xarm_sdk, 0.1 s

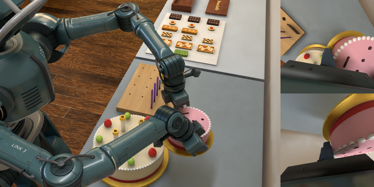R 654 -36 1065, 53 31 -79, -50 87 0, 0. L 563 102 1062, 17 8 -98, 49 -87 1, 0. Base. Camera 586 -682 1822, -15 74 -66, 98 20 0
right.set_servo_cartesian([654.5, -36.2, 1065.0, 179.7, 37.7, -150.1])
right.set_gripper_position(0)
left.set_servo_cartesian([563.5, 102.3, 1062.3, 179.3, -10.6, 29.2])
left.set_gripper_position(0)
base.move(0.0, 0.0, 0.0)

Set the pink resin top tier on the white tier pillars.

right.set_servo_cartesian([634.4, -15.1, 1083.3, 179.0, 37.9, -141.4])
left.set_servo_cartesian([530.8, 93.1, 1081.2, 179.0, -10.4, 37.2])
left.set_gripper_position(3)
base.move(0.0, -0.1, 0.0)
